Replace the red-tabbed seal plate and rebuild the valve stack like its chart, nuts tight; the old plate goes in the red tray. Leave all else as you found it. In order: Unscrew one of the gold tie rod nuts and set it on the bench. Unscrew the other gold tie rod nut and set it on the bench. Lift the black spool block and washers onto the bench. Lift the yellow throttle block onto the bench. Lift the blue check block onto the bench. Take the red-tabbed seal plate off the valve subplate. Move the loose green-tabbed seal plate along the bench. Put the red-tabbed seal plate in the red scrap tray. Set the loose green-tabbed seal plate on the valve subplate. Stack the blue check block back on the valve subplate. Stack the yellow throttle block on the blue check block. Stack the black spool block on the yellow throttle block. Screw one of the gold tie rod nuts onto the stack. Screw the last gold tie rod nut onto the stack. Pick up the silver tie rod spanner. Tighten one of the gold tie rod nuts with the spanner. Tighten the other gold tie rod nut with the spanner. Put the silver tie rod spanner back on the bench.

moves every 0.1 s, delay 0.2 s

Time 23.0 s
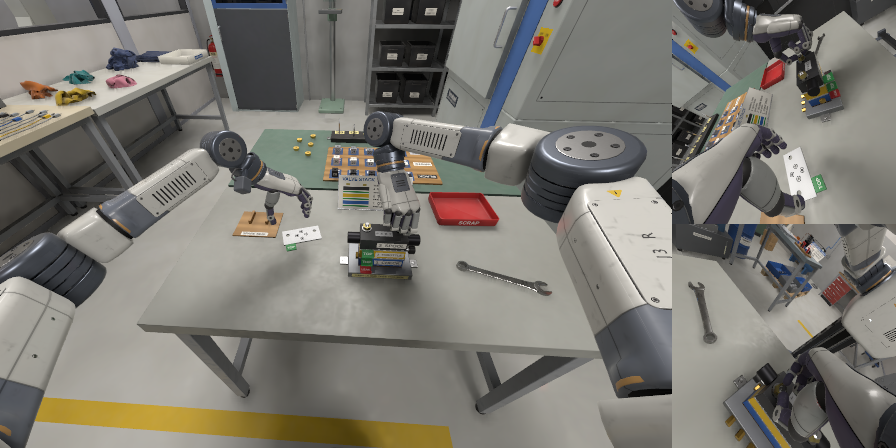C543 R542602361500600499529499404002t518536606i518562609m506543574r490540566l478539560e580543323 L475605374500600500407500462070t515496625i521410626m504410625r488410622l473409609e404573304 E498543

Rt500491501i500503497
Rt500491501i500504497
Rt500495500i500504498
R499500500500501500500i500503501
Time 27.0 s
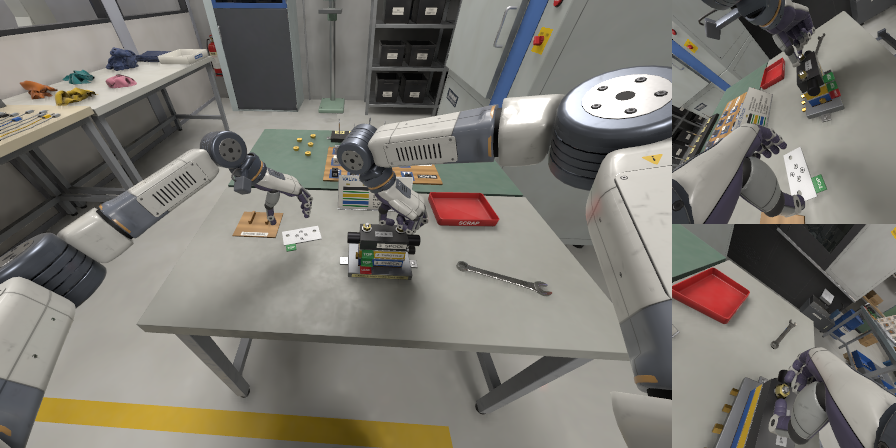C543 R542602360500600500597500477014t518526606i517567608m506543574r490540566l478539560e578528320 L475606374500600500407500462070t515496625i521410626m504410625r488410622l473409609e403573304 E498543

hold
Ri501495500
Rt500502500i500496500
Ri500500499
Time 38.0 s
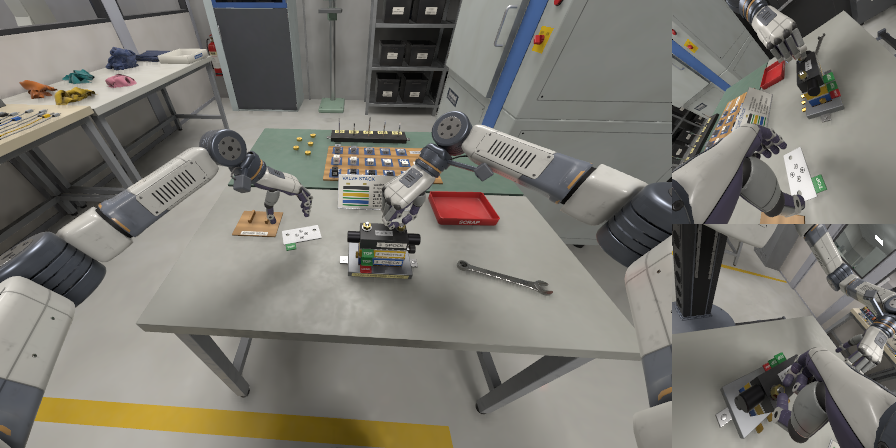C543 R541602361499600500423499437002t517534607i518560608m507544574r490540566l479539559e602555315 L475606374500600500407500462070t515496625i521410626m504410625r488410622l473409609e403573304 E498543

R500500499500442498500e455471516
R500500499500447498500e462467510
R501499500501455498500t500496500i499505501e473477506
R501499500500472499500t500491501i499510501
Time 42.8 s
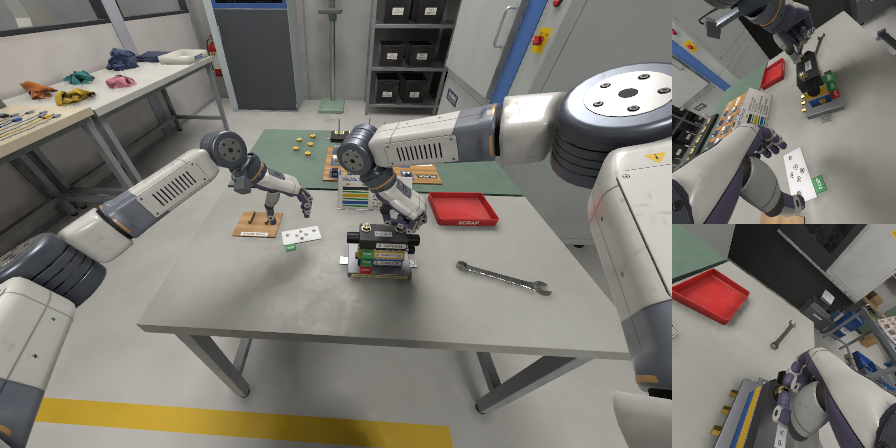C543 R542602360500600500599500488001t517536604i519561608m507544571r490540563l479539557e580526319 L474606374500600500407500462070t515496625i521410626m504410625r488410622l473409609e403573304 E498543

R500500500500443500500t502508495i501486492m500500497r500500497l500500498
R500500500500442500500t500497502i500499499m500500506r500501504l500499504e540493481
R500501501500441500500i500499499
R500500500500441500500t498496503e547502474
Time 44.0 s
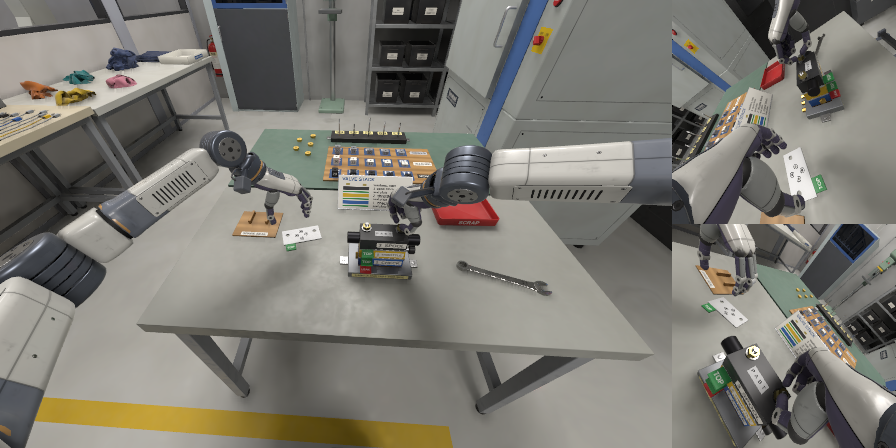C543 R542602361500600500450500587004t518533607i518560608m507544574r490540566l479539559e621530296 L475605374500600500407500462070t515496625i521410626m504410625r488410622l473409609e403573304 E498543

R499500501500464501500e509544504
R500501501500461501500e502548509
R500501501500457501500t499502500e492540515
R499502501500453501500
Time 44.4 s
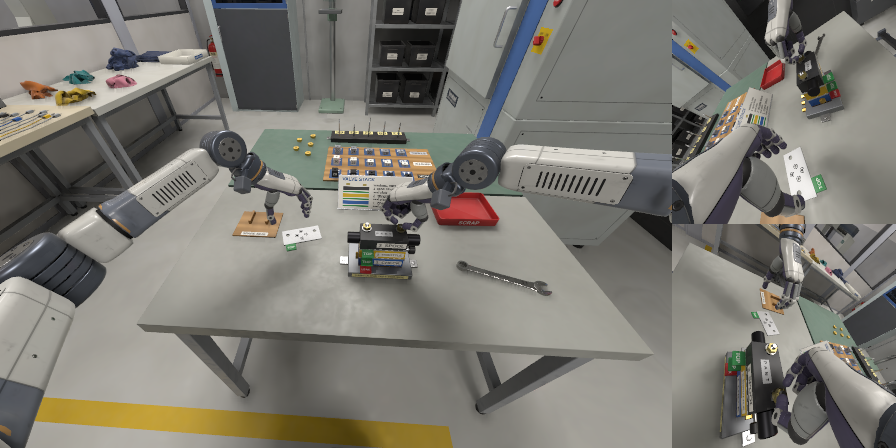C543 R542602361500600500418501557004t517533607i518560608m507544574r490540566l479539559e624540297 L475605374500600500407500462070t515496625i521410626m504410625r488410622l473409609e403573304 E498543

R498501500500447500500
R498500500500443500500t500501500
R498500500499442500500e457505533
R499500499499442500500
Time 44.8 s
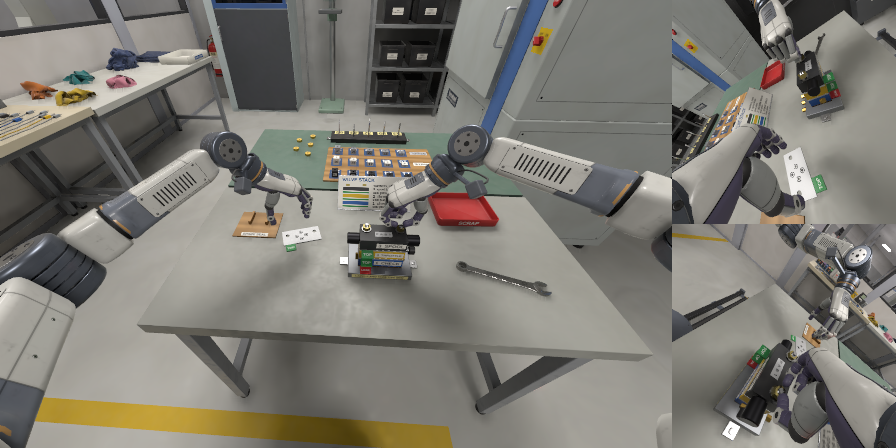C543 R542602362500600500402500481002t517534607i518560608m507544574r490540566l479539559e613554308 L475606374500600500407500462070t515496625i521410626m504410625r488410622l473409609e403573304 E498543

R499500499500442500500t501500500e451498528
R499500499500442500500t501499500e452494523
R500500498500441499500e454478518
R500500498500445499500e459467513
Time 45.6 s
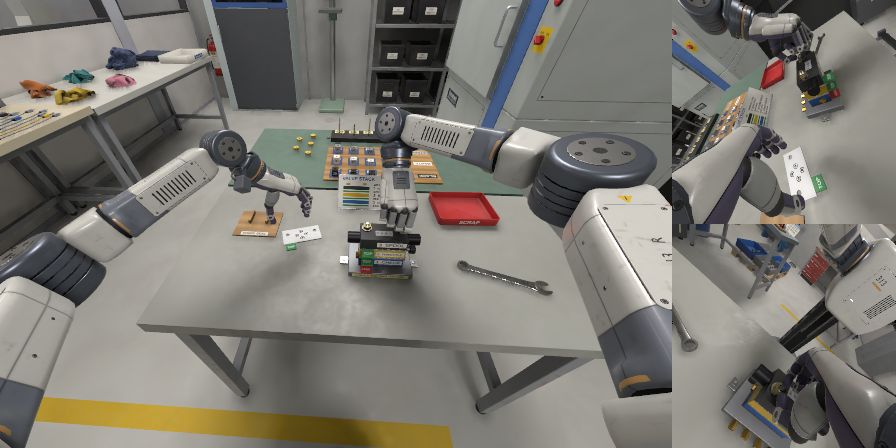C543 R541601361499600500520500402003t518534607i518560608m507544574r490540566l479539559e582544323 L475605374500600500407500462070t515496625i521410626m504410625r488410622l473409609e404573304 E498543

R500500500500501499500t500498499
R500500500500509499500
R500500501500522500500
R501500501500537500500e517504496
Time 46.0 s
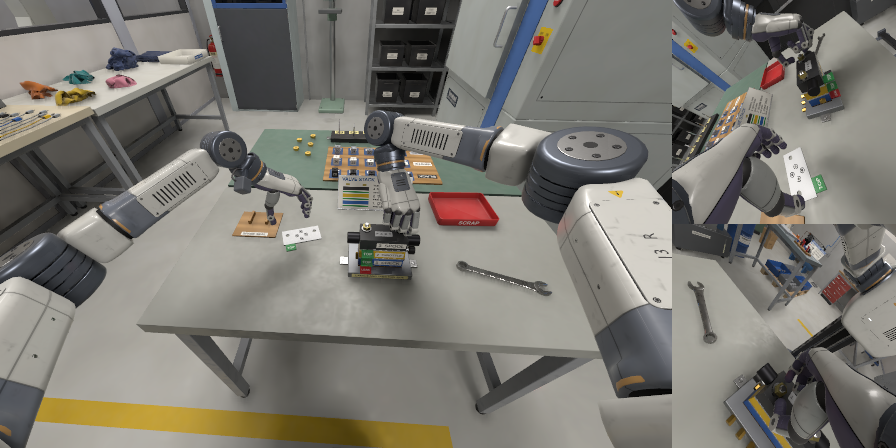C543 R541602361500600500527500404014t518527607i517567608m507544575r490540566l479539559e581543323 L475606374500600500407500462070t515496625i521410626m504410625r488410622l473409609e403573304 E498543

R500501501500549500500
R500500501500555500500e538501486
R501500501500557501500
R501499501500558501500e549497476
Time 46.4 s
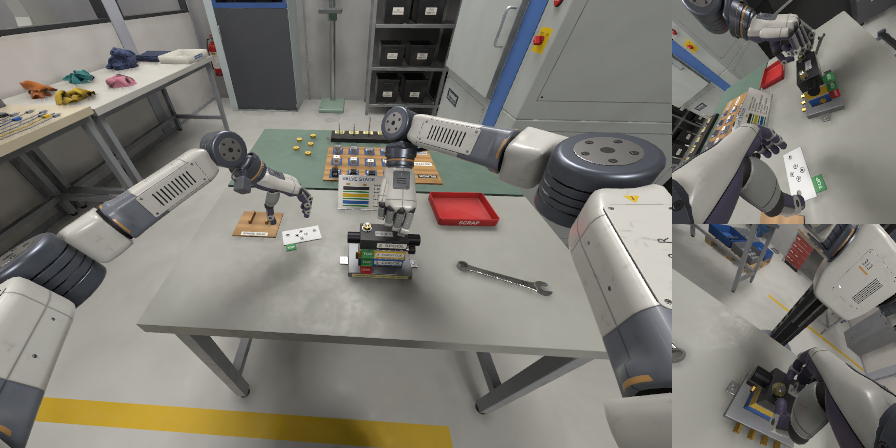C543 R541602361500600500470500405014t518527606i517568608m507544575r490540566l479539559e591545320 L475605374500600500407500462070t515496625i521410626m504410625r488410622l473409609e403573304 E498543

R501500500500558501500
R501500500500558500500e546490468
R501500500501558500500
R501499500501555500500e532481469
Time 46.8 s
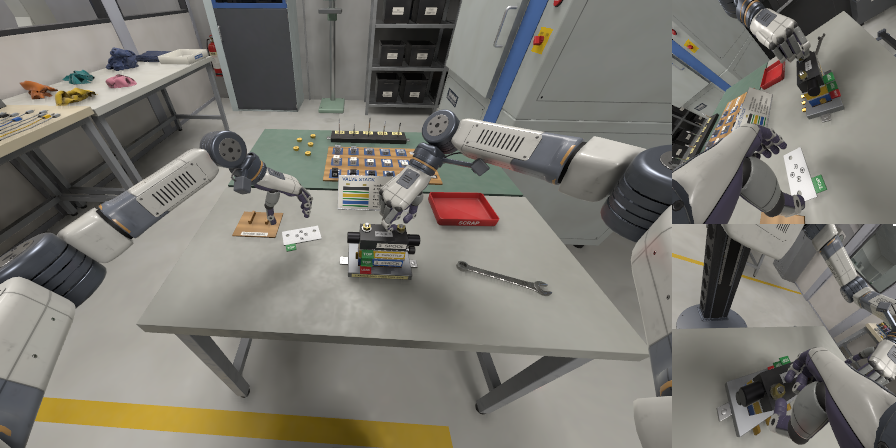C543 R542602362501600500414500449014t518527606i517568608m507544575r490540566l479539559e606544312 L475606374500600500407500462070t515496625i521410626m504410625r488410622l473409609e403573304 E498543

R500499499501549501500
R500499499501543501500e511472480
R500500500501538501500
R500500500500533501500
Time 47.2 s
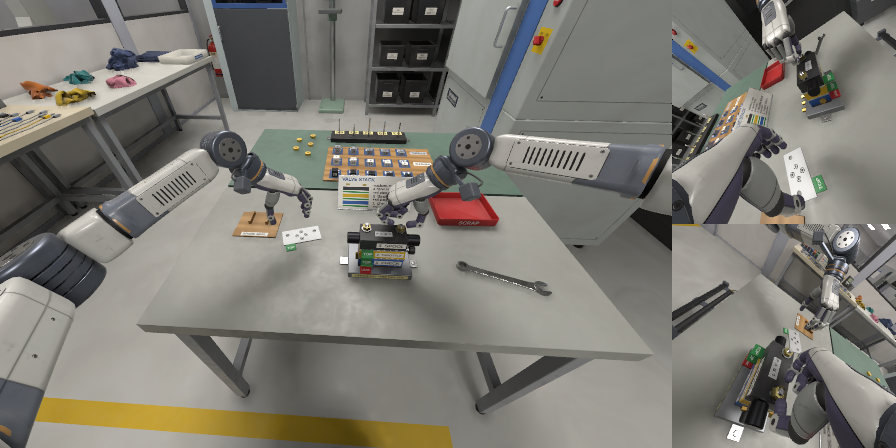C543 R542602362500600499406501533014t518527606i517568608m507544575r490540566l479539559e621534298 L475606374500600500407500462070t515496625i521410626m504410625r488410622l473409609e403573304 E498543

R500500499500529500500
R501500499500528500500e487471498
R501500499500529500500e492487500
R500500500499532500500e499506504
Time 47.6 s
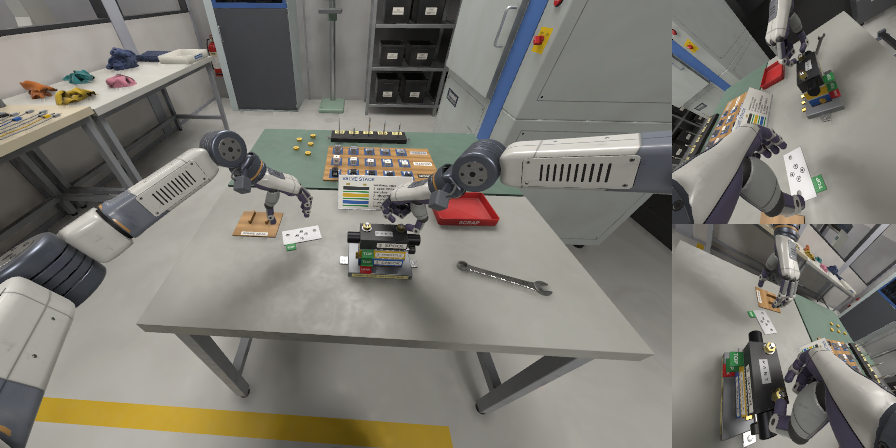C543 R542602361500600500427500569014t518527606i517568608m507544575r490540566l479539559e619523296 L475605374500600500407500462070t515496625i521410626m504410625r488410622l473409609e403573304 E498543

R500500501500534500500e503519508
R501500501500537500500e500524513
R501500500500545500500
R500500499500554499500
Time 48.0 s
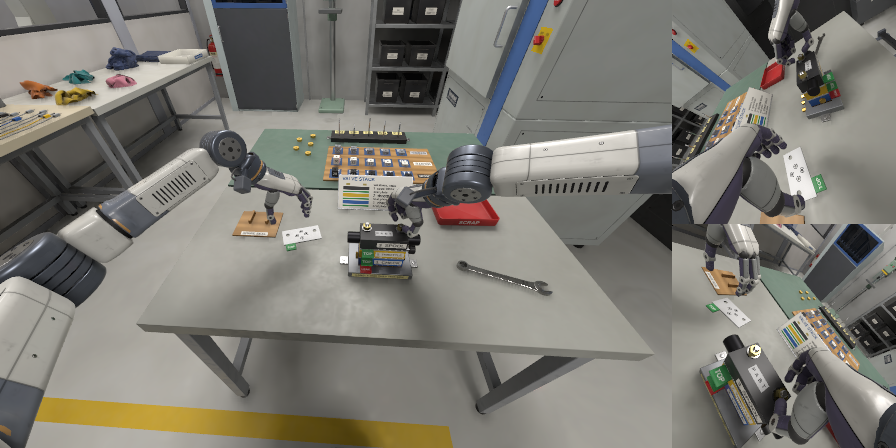C543 R542602361500600500471500596014t518527606i517568608m507544575r490540566l479539559e617526298 L475605374500600500407500462070t515496625i521410626m504410625r488410622l473409609e403573304 E498543

R498499499500558499500
R498500499500558499500
R499500499500558499500e452497527
R499501499499558499500e452498523
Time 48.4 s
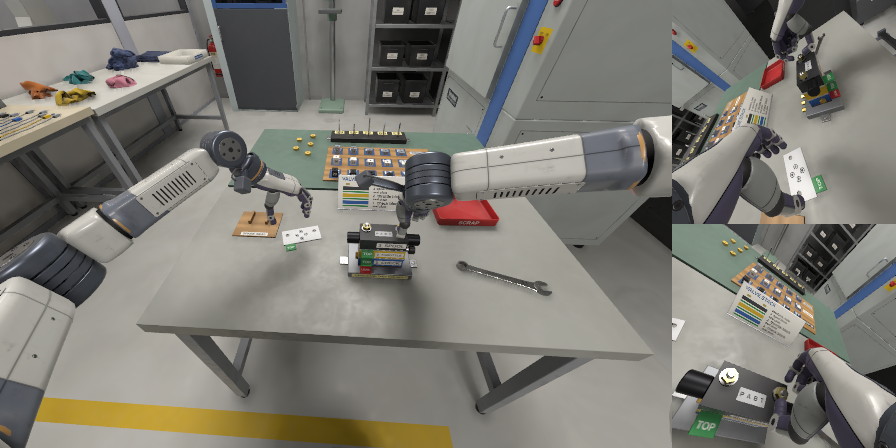C543 R543602361499600500546501589014t518527606i517568608m507544575r490540566l479539559e602526310 L475605374500600500407500462070t515496625i521410626m504410625r488410622l473409609e404573304 E498543

R499501499499558500500e455500519
R498501499499556500500t500505500i501495500
R499500500499551499500e472508511
R499500500499540499500e475500506
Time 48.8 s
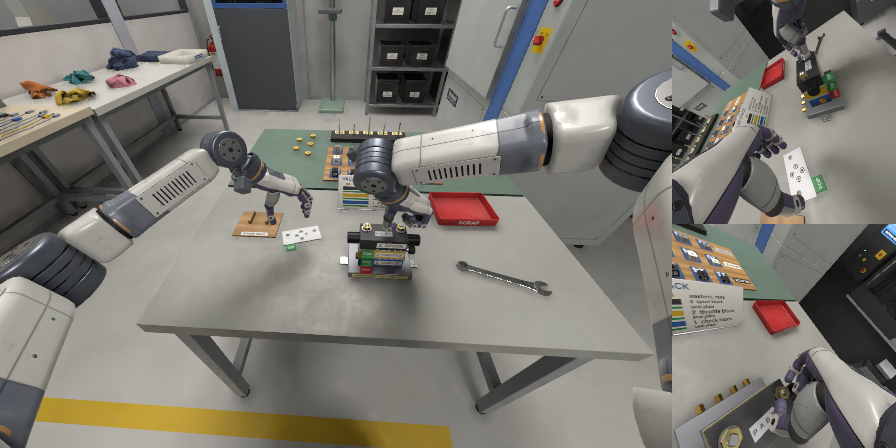C543 R542602360499600500594501535014t518527606i517568608m507544575r490540566l479539559e588526316 L475605374500600500407500462070t515496625i521410626m504410625r488410622l473409609e403573304 E498543

R499499500500523500500i500496500
Rt500501500
Rt500501500i500499500
Rt500499500i500498499
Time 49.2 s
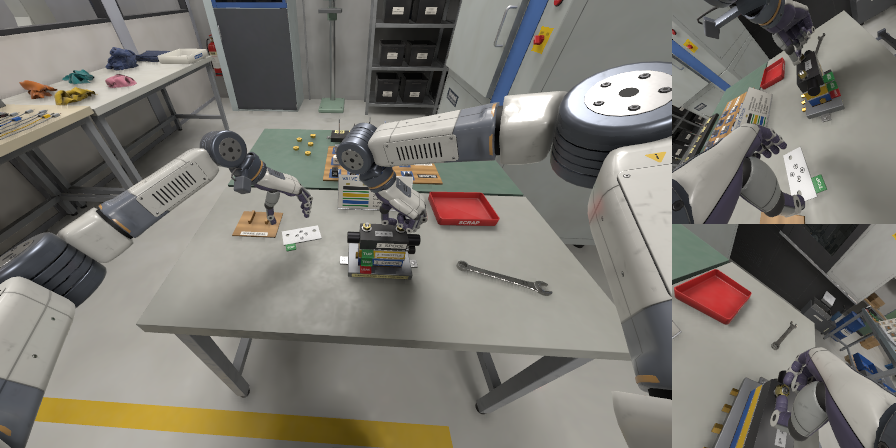C543 R542602360500600500597500477007t518532606i518563608m507544575r490540566l479539559e578527319 L475605374500600500407500462070t515496625i521410626m504410625r488410622l473409609e404573304 E498543

R499501500500496500500t500503498i501494497m500500498r500500499l500500499
R500500500500482500500t501509495i502488494m500500497r500500497l500500497
R501500501500466500500t501514493i503484491m500500497l501500497e511488493
R500500501500452500500t501510495m500500497r500500497
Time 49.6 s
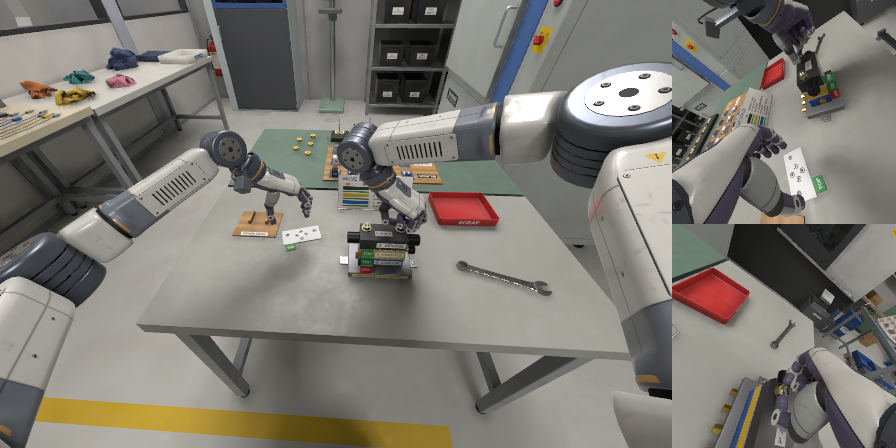C543 R542602360500600500598500479006t518532606i518563608m507544574r490540566l479539559e578527319 L475605374500600500407500462070t515496625i521410626m504410625r488410622l473409609e403573304 E498543

R499500501500445500500t501510496i503486492m500500497r500500497l501501498
R500500502500443500500t501508496i503487493m500500497l501500498e537489482
R501500502500442500500t500507497i502490496m500500497r500500497l500500498
R501500500500442500500t499496502i499504502m499500505r500499503l500500502e547499475
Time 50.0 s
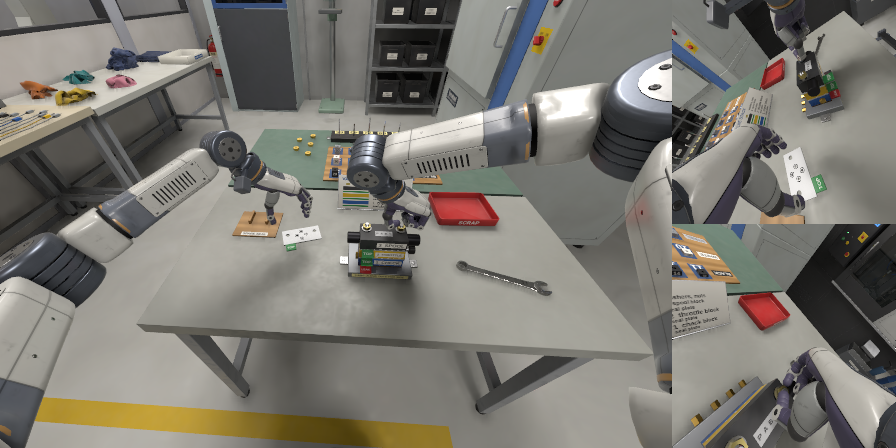C543 R542602361500600500587500549000t519537604i519558606m507544570r490540561l479540556e591521314 L475605374500600500407500462070t515496625i521410626m504410625r488410622l473409609e403573304 E498543

R501500499500442501500t498493504r500500504l500500503
R501500500500443501500e553521472
R502500501500445501500t498496502m500500502r500500502l500500502
R501501501501452501500t499499500i499500500r500500502l500500502
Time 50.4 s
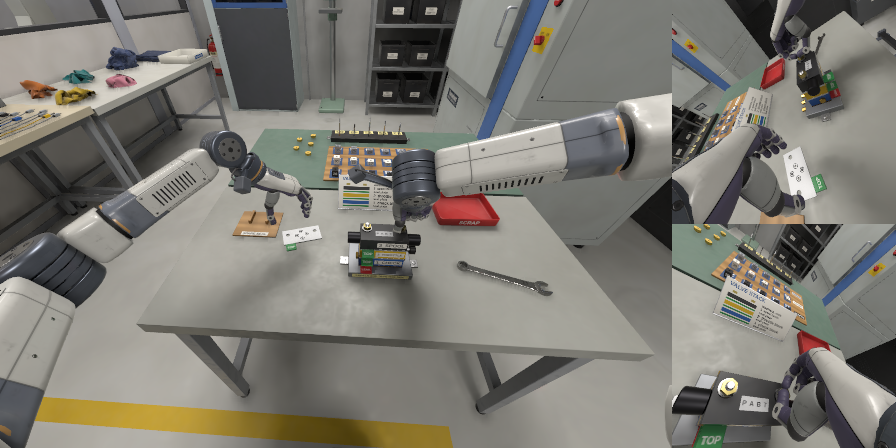C543 R542602361500600499521501598001t518535606i519559607m506544573r490540564l479539557e611524303 L475605374500600500407500462070t515496625i521410626m504410625r488410622l473409609e404573304 E498543

R500500501501459501500
R500500501500462501500t500501500r500501501e513506489
R500500502500464501500
R500500502501466501500e509523499
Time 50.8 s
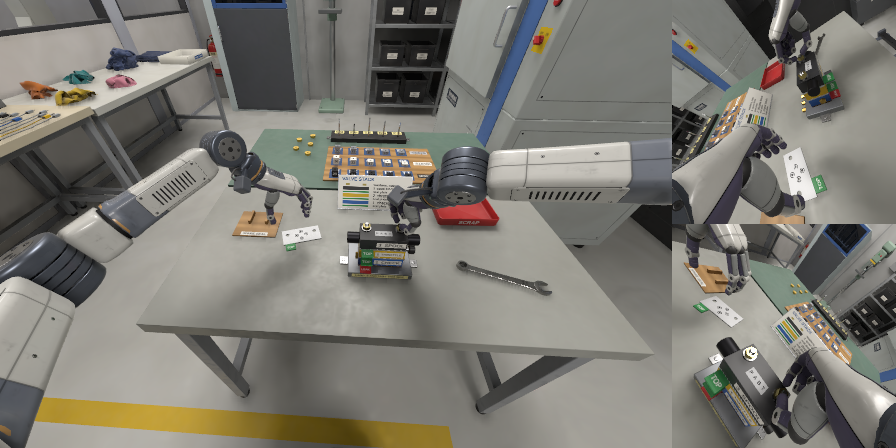C543 R542601361500600500461500592003t517533606i518560608m506544574r490540566l479539559e620529297 L475605374500600500407500462070t515496625i521410626m504410625r488410622l473409609e403573304 E498543

R500501501500466500500e509537503
R500502502500463500500e505546507
R500501501499459500500t499502499e497545512
R500501501499456501500
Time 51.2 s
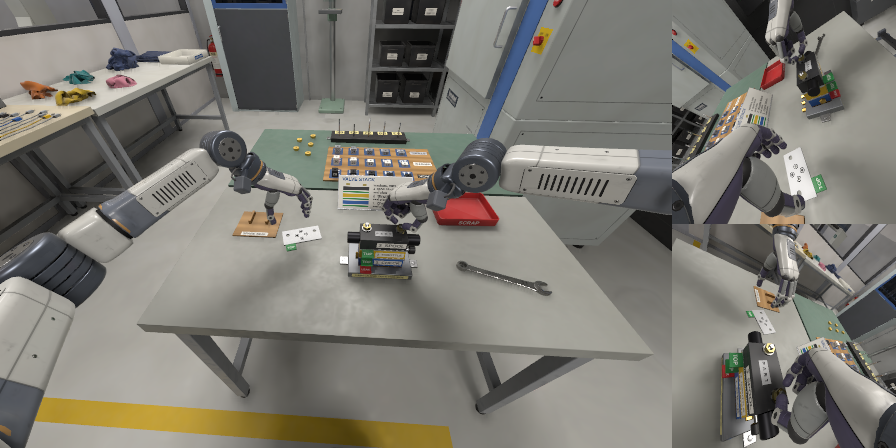C543 R542601362501600500417500556004t518533607i518560608m506544574r490540566l479539559e624543297 L475605374500600500407500462070t515496625i521410626m504410625r488410622l473409609e403573304 E498543

R498501500499450501500
R498501500500445500500
R498500499500442500500e460508533
R498500499500442500500
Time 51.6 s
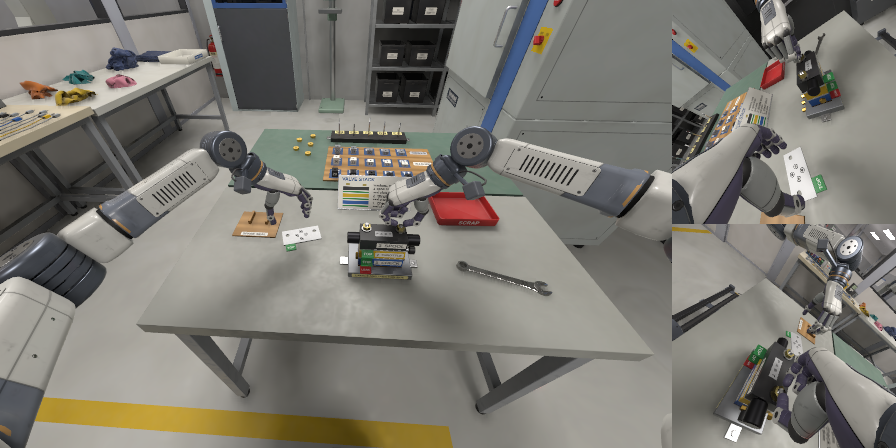C543 R542602362500600500400500502002t517534606i518560608m506544574r490540566l479539559e619552303 L475606374500600500407500462070t515496625i521410626m504410625r488410622l473409609e403573304 E498543

R499500499500442500500e452499530
R500500499500442499500
R500499499500442499500t500499500e452488521
R500500499500442499500e455472516
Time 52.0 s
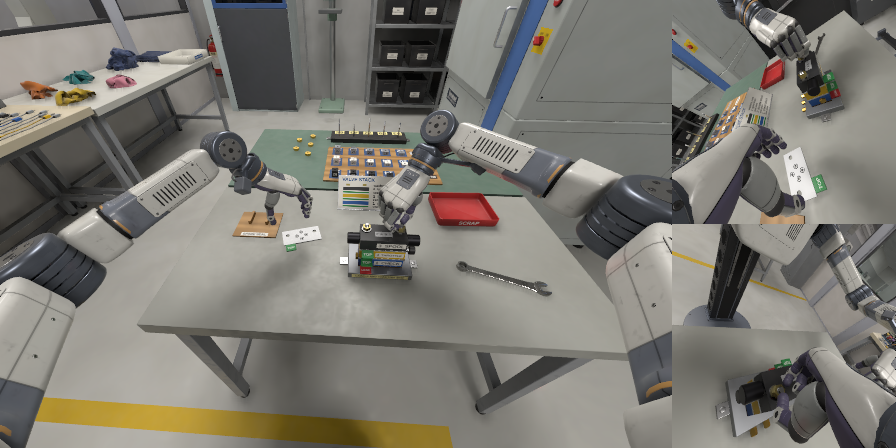C543 R541602361499600500440499420003t517535606i518561608m506544574r490540566l479539559e596554318 L475606374500600500407500462070t515496625i521410626m504410625r488410622l473409609e403573304 E498543

R501500500500448499500e463469510
R502499500500457499500e475478505
R502500500500473499500
R502500501i501497498
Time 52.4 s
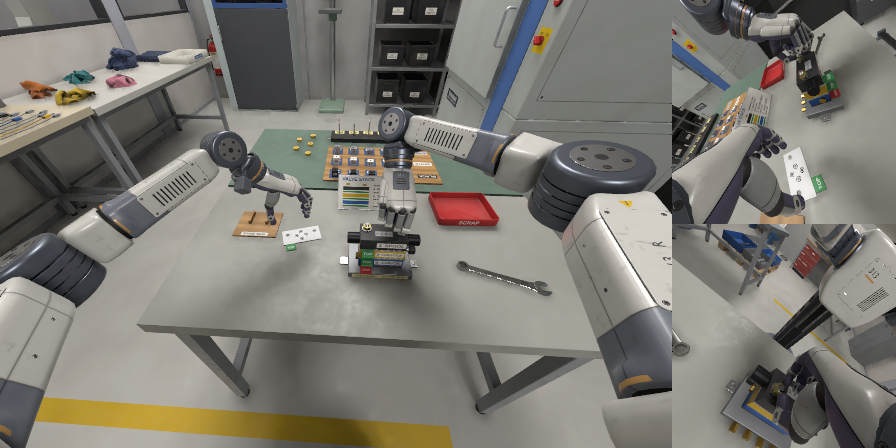C543 R541602361499600500506500400004t517534606i518562609m506544574r490540566l479539559e584546322 L475605374500600500407500462070t515496625i521410626m504410625r488410622l473409609e404573304 E498543

Ri501496498
R502501502501500499500
Ri501495498
R501500502
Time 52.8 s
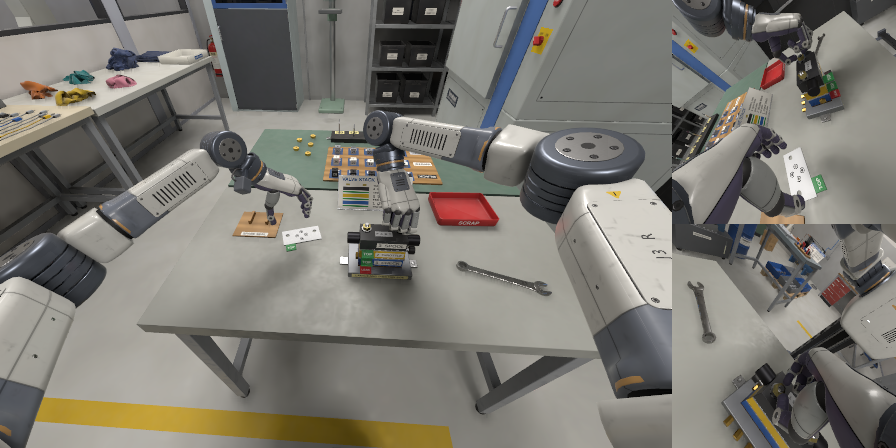C543 R541602360499600499529499404004t517534606i518562609m506544574r490540566l479539559e580544323 L475606374500600500407500462070t515496625i521410626m504410625r488410622l473409609e403573304 E498543

Ri501495498
Ri501494497
R501498502
R501497502
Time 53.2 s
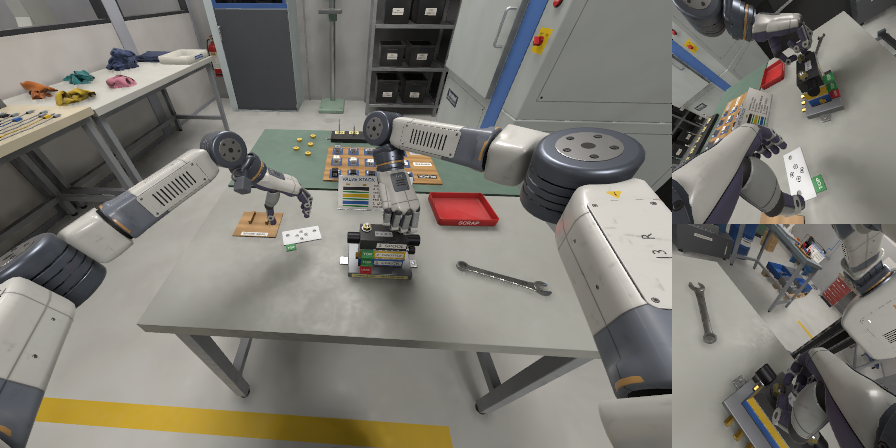C543 R541602360499600499530499405004t517534606i518562609m506544574r490540566l479539559e580543323 L475606374500600500407500462070t515496625i521410626m504410625r488410622l473409609e403573304 E498543

R500495501i500497498e499493499
R500494500i499501500e498490499
R500493500i499503501e498491499
R501492500i499503502e499492499
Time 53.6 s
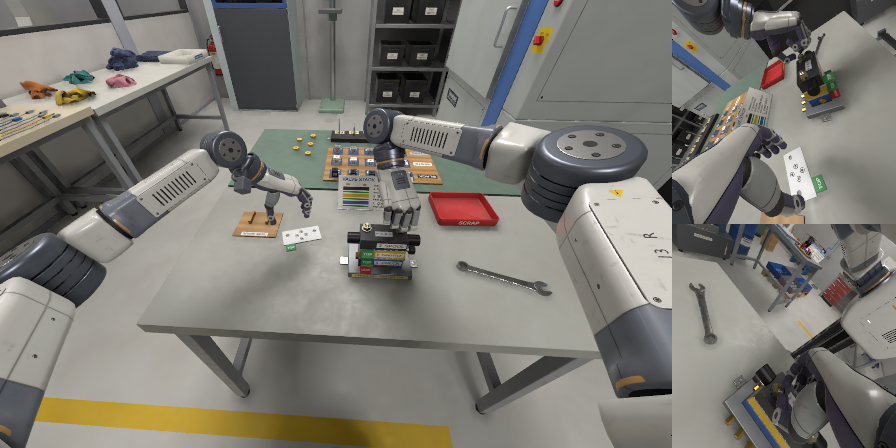C543 R541600360500600499530500404001t517534606i519557606m506544574r490540566l479539559e580541323 L475605374500600500407500462070t515496625i521410626m504410625r488410622l473409609e403573304 E498543

R501491500e499492499
R500493500i500501501e499493499
hold
hold
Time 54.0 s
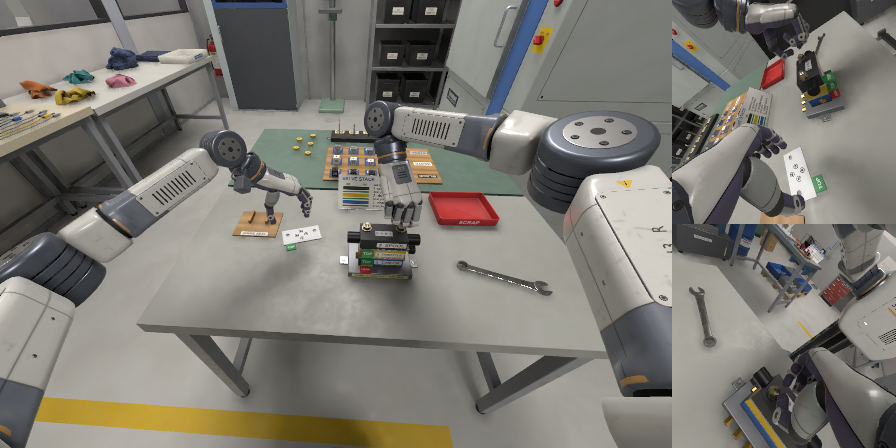C543 R542596361500600500529500404003t517534606i518560608m506544574r490540566l479539559e580537322 L475605374500600500407500462070t515496625i521410626m504410625r488410622l473409609e403573304 E498543

hold
R501501500t500492502i499508500
R502501499500503500500
R501501499500517500500
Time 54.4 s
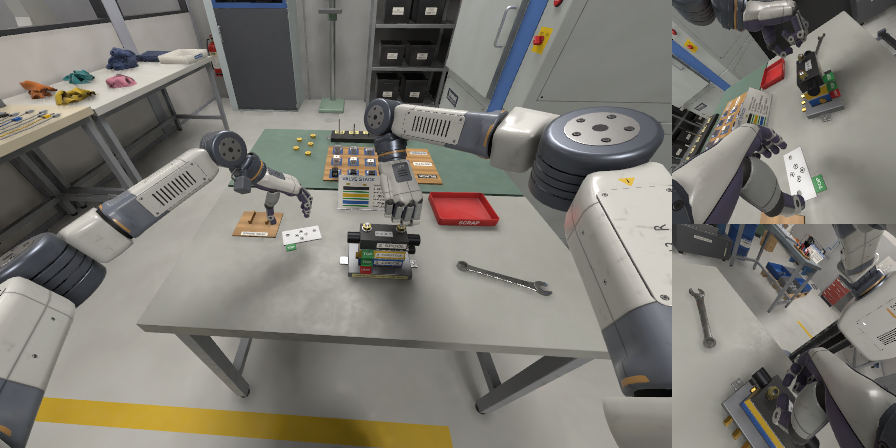C543 R542596361500600500529500404005t517532606i518561608m506544574r490540566l479539559e580537322 L475605374500600500407500462070t515496625i521410626m504410625r488410622l473409609e403573304 E498543

R500501500501532500500t500498499
R501501501500545500500e524502493
R501501501500554500500
R501501501500558500500e543500483
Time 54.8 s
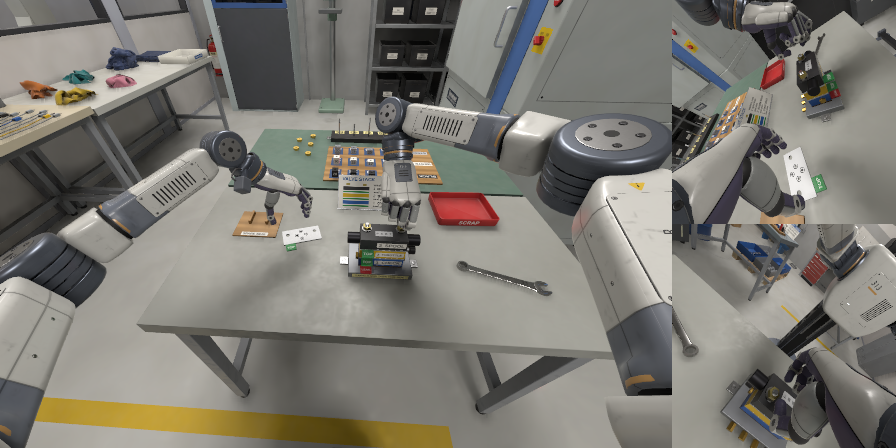C543 R542597360500600500498500400015t517526607i517568608m506544574r490540566l479539559e583539322 L475605374500600500407500462070t515496625i521410626m504410625r488410622l473409609e404573304 E498543

R501501501500558501500e547497478
R501500501500558501500
R501501500500558500500e547491468
R501501500501558500500
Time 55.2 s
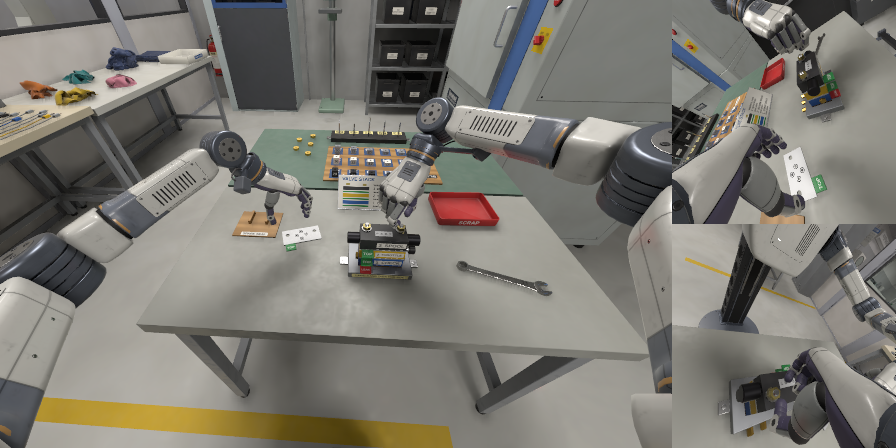C543 R542597361501600500425500434014t517526607i517568608m506544574r490540566l479539559e599539315 L475605374500600500407500462070t515496625i521410626m504410625r488410622l473409609e403573304 E498543

R501501500501557500500e535481466
R501501500501553501500
R501501499501548501500e511468476
R500501499501541501500
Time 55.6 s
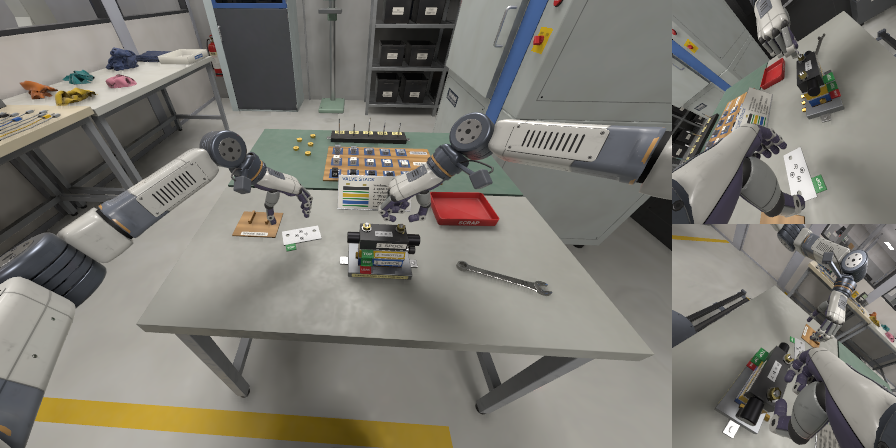C543 R542598361501600499401501511014t517526607i517568608m506544574r490540566l479539559e616534303 L475605374500600500407500462070t515496625i521410626m504410625r488410622l473409609e403573304 E498543

R500499499501532500500
R500500500500526500500e481460493
R501500500500523500500e481467495
R501501499500523500500e488482497
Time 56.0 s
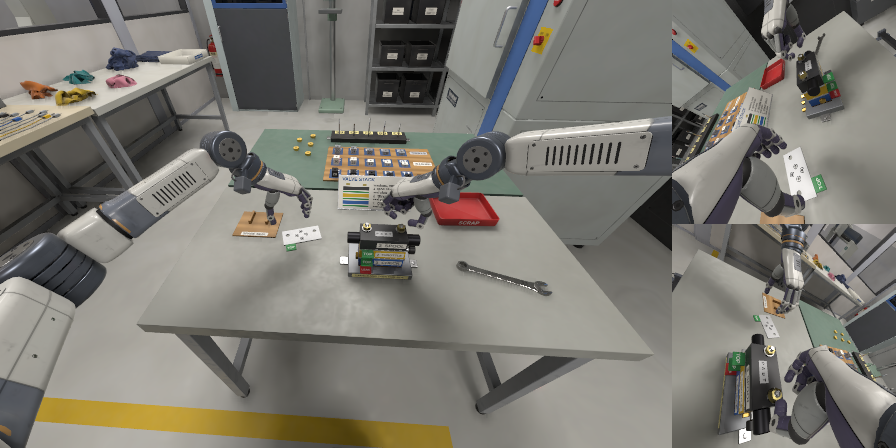C543 R543598361500600500424500565014t517526607i517568608m506544574r490540566l479539559e615515294 L475605374500600500407500462070t515496625i521410626m504410625r488410622l473409609e403573304 E498543

R500501499500524500500e493491499
R500501500500526500500e496498502
R500500501500528500500e501507505
R500500501500529500500e504515508
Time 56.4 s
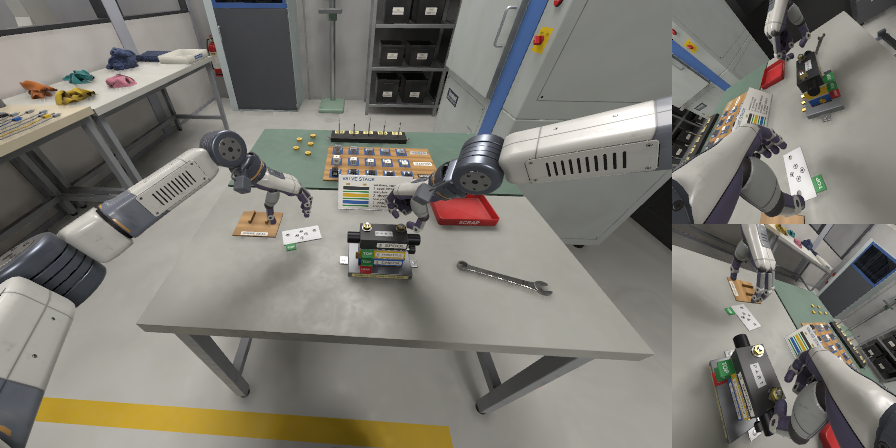C543 R543598361500600500447500585014t517526607i517568608m506544574r490540566l479539559e611510293 L475605374500600500407500462070t515496625i521410626m504410625r488410622l473409609e403573304 E498543

R500500500500533500500e503522513
R500501500500544500500e497530523
R500502500500554500500e481524530
R500502499500558500500
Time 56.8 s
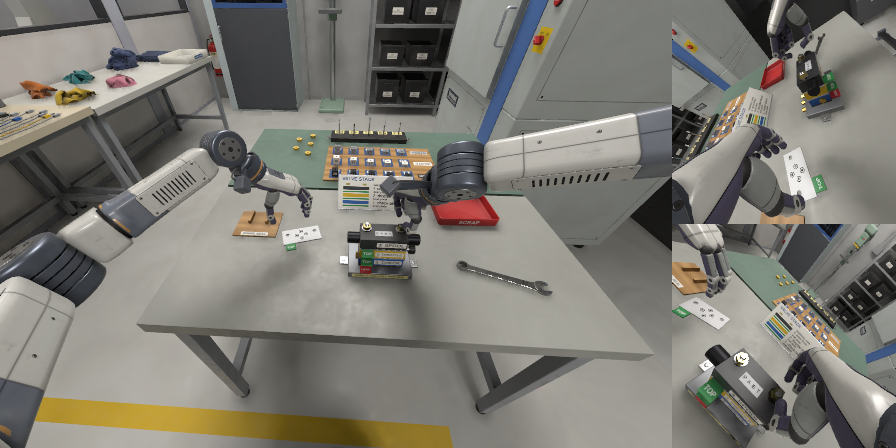C543 R543598361500600500490500599014t517526607i517568608m506544574r490540566l479539559e612515297 L475605374500600500407500462070t515496625i521410626m504410625r488410622l473409609e403573304 E498543

R499501499500556499500
R498501499500549499500e458498524
R499503498499537499500
R500506499499520500500
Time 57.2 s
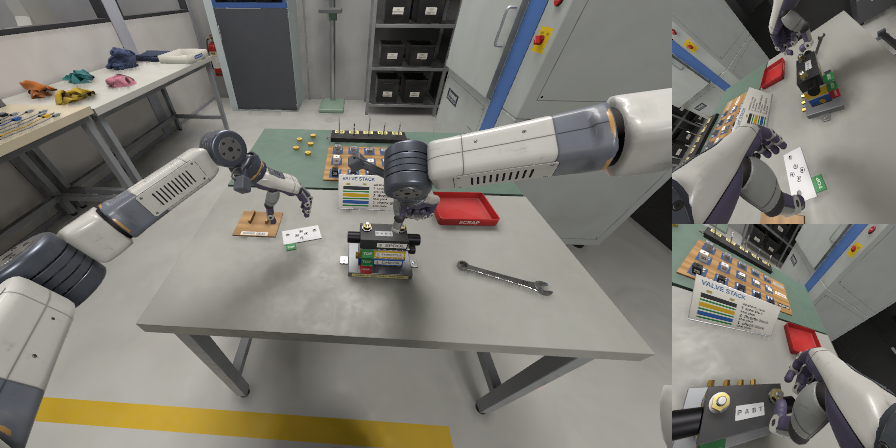C543 R543599360499600501571500571014t517526607i517568608m506544574r490540566l479539559e597521311 L475605374500600500407500462070t515496625i521410626m504410625r488410622l473409609e404573304 E498543

R501509500
R501508500
R500505500
hold
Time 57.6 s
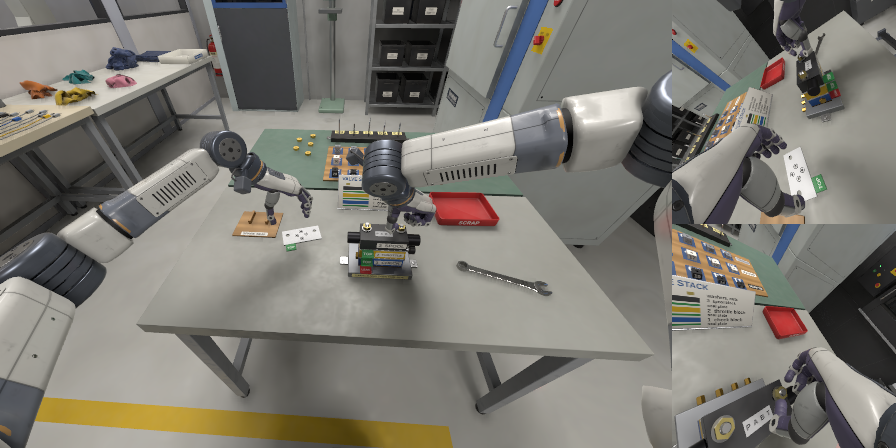C543 R543602360499600500582501557014t517526607i517568608m506544574r490540566l479539559e592523314 L475605374500600500407500462070t515496625i521410626m504410625r488410622l473409609e403573304 E498543

hold
hold
Rt500505500i500495500
hold
Ri501495500
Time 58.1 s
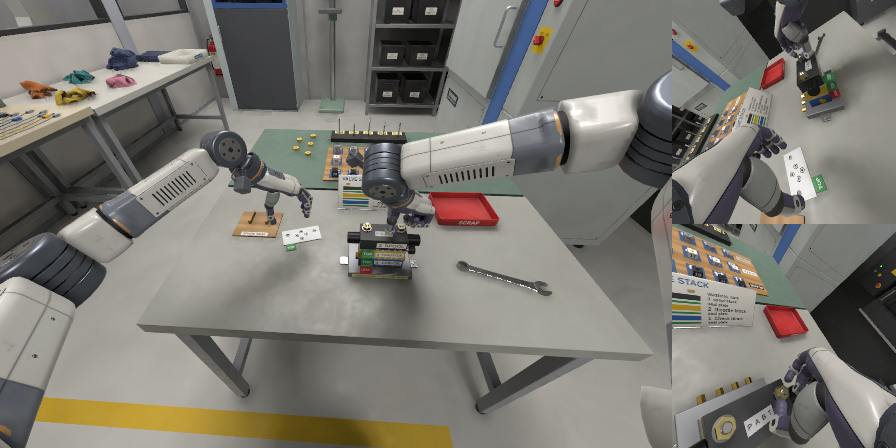C543 R543602360499600500582501557013t517527607i517567608m506544574r490540566l479539559e592523314 L475605374500600500407500462070t515496625i521410626m504410625r488410622l473409609e403573304 E498543

Ri501495500
hold
Rt501501500
Rt501503500
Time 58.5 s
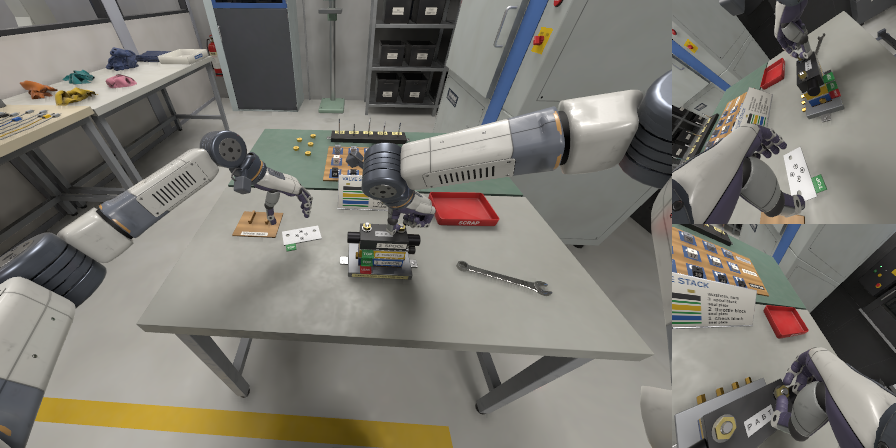C543 R543602360499600500582501557005t517532607i518560608m506543574r490540566l479539559e592523314 L475605374500600500407500462070t515496625i521410626m504410625r488410622l473409609e403573304 E498543

Rt501502498i501496497m500500499r500500499
R500501500500494500500m500500498r500500498l500500499
R500501501500479500500t500503498i500494498m500500497r500500497l500500498e513496492
R500500501500463500500m500500497l500500497
R501500501500451500500t500504498i501493498m500500497r500500497
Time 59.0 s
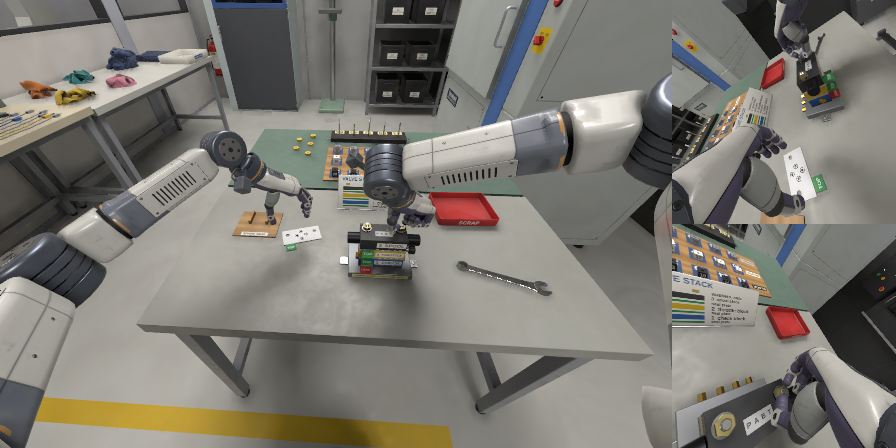C543 R543603360500600500578501563005t518532606i519560607m506544573r490540565l478539559e593523313 L475605374500600500407500462070t515496625i521410626m504410625r488410622l473409609e403573304 E498543

R501501501500446500500t500505497m500500497l501501498e545506474
R501501501500444500500t500506497i501493497m500500497r500500497l501501498
R500501501500446500500t500505497m500500497r500500497l501501498e538510473
R500501501501453501500t500504498i501495498m500500497l500500498
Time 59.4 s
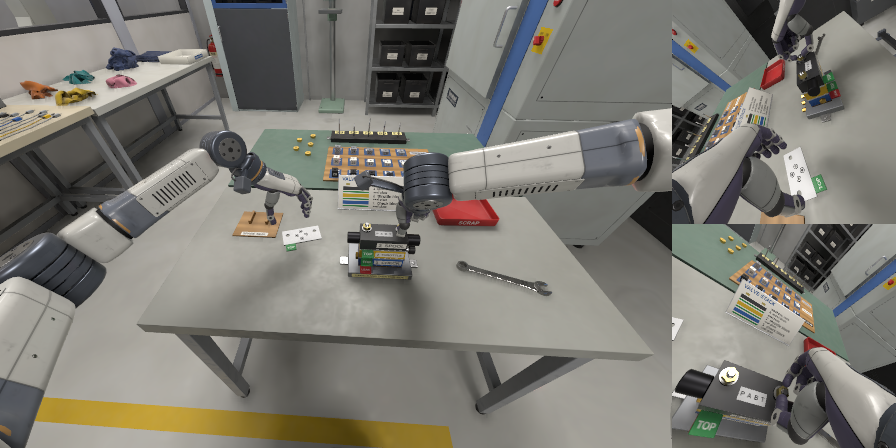C543 R543602361500600499518501598005t518532607i518560608m506544569r490540562l479540556e608524305 L475605374500600500407500462070t515496625i521410626m504410625r488410622l473409609e403573304 E498543

R500501501500459501500t500503498m500500497r500501497l500500498
R501502501500463500500t499503498i501496498m500501498l500501498e511505491
R500501502500465500500t499502498r500501499e511515495
R500501502500466501500m500500501e512530499
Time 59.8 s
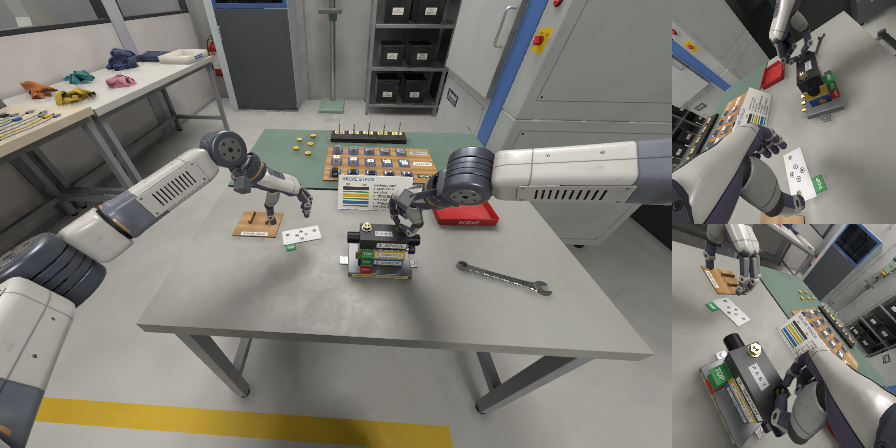C543 R543602361500600500447500585005t518532607i519560608m506544565r490541558l479541553e621528296 L475605374500600500407500462070t515496625i521410626m504410625r488410622l473409609e403573304 E498543

R500501502500467501500i500497499r500501501l500499501e510539502
R500502502500465500500m500500502e503538507
R500502502499461500500r500500501
R500502501499457500500
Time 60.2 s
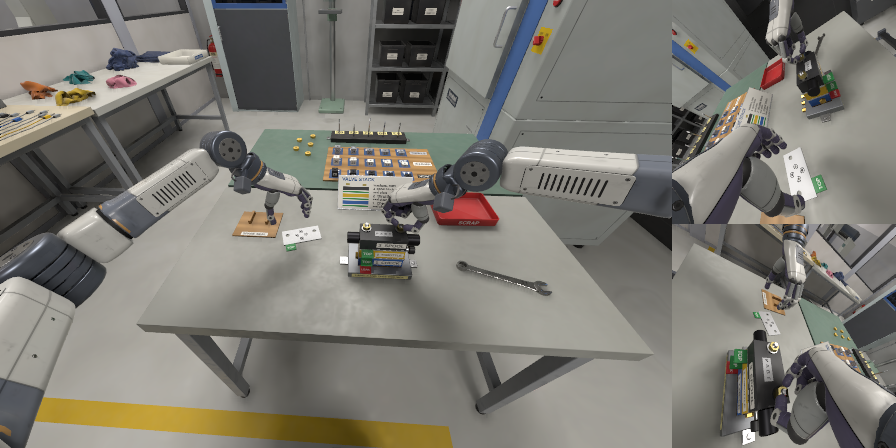C543 R543602361500600501413500550005t519532607i518559608m506544566r490542558l478541553e624541297 L475605374500600500407500462070t515496625i521410626m504410625r488410622l473409609e403573304 E498543

R499502501499451500500
R499502501499445500500i501496499
R499501501499442500500t498503498m500500499e459511535
R499501500499441500500r499501499
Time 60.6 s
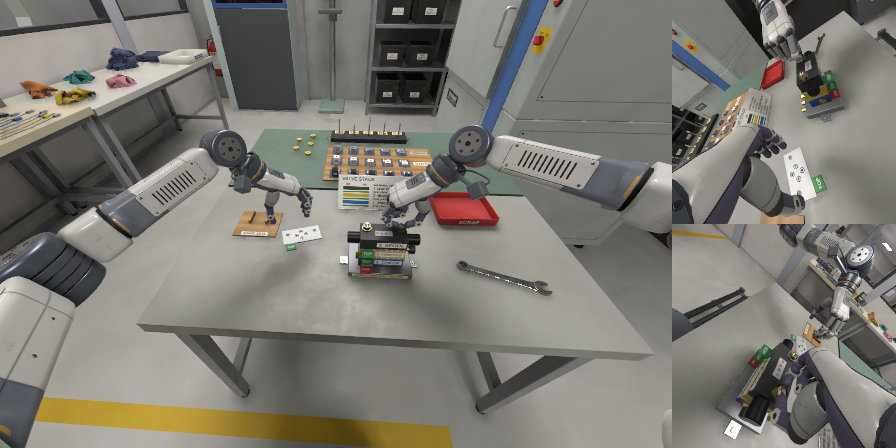C543 R542602361501600501400501493005t519532607i518560608m506544567r490541559l478540553e620548303 L475605374500600500407500462070t515496625i521410626m504410625r488410622l473409609e403573304 E498543

R499502500498441500500i501495498l500501499e450500530
R499502499498441499500m500500499
R500502499499441499500e451497523
R500502499499443499500t500503498i500494498m500500499r500500499e457485516
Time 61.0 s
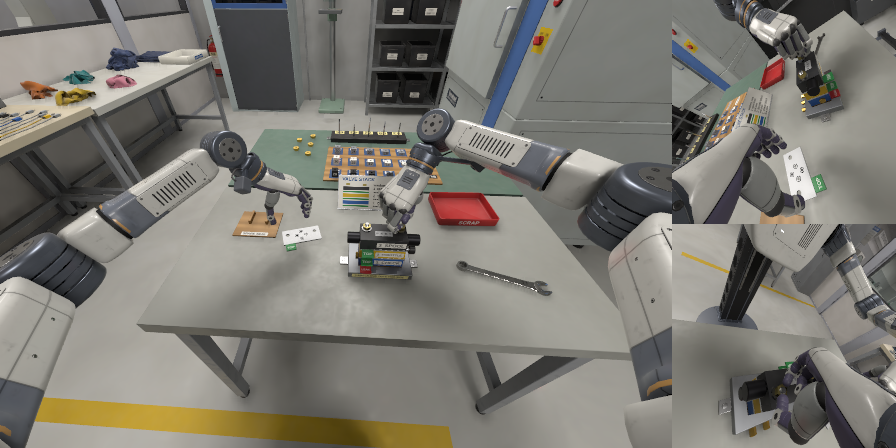C543 R542601361499600501449501414005t517533606i519560608m506544566r490542558l478541553e597550318 L475605374500600500407500462070t515496625i521410626m504410625r488410622l473409609e404573305 E498543

R500501500499448499500m500500499l501500499e462477511
R500501500499456499500i500495498l500500499e473479505
R501501501500474499500t500501499i501498499
Rt500499500i501501500m500500501r500500501l500500501
